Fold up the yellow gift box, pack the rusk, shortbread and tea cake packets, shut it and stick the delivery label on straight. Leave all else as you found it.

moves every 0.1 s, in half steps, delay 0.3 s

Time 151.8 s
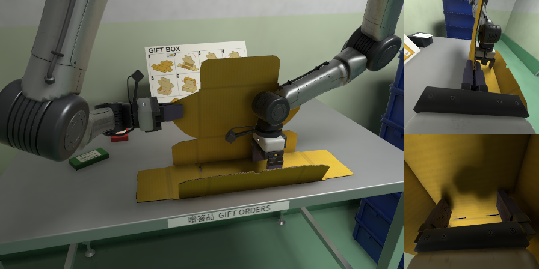C526 R546610428500600500481501598094e617532455 L489568436598499521521508403002e445537351

R594498517
R594502514
R595504515
R593506522
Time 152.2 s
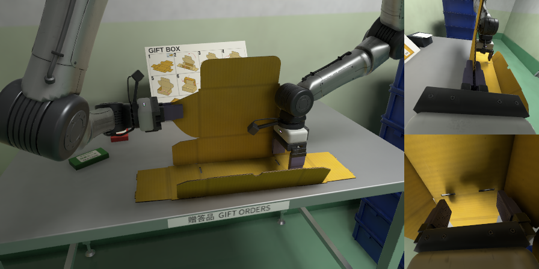C526 R563606432500600500481500598094e632524456 L489568436598499521521508402002e445537351

R584510539e551452501
R569514552e535458510
R540510540
hold
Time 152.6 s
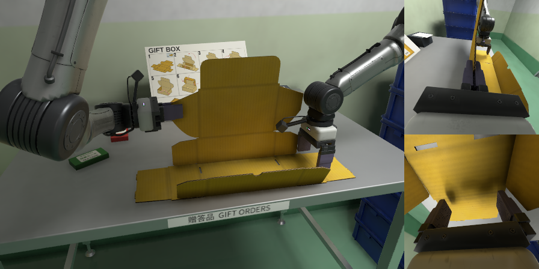C526 R583607435500600500481500598094e648515454 L489568436598499521521508402002e445537351

hold
hold
R501508492500502500500
R500516484500504500500
